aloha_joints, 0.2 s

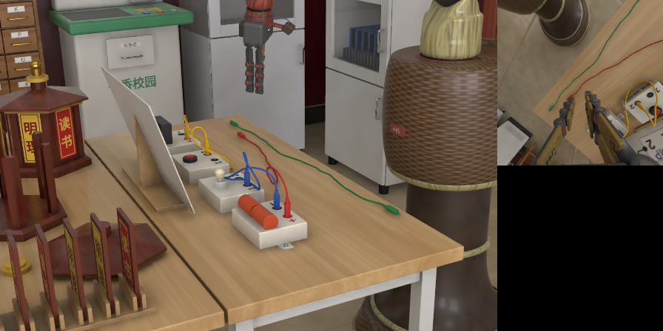R joints 9 -12 82 56 -15 56 46, 551 -146 961, -6 -21 -98, 73 66 -18, 22. Torso joints 257. Camera 1400 1476 1407, -42 -84 -35, -89 46 -3
[0.165, -0.202, 1.432, 0.969, -0.262, 0.976, 0.809, 0.17, 0.257]

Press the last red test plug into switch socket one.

[0.279, -0.146, 1.441, 0.936, -0.214, 0.915, 0.950, 0.17, 0.257]
